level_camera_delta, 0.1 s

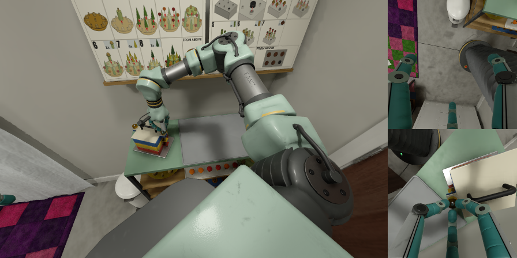R -152 470 421, 1 100 -1, -47 1 88, 14, tips 0 -15 147, 13 7 147, -13 8 146. L -440 297 6, 0 100 0, 64 0 77, 142, tips 0 82 147, 71 -41 147, -71 -41 147. Base. Head -39 48. Camera 633, 0 74 67, 100 0 0

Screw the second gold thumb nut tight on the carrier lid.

R500510501500499500501t500500500i500500500m500500500 L500500500 B500500500
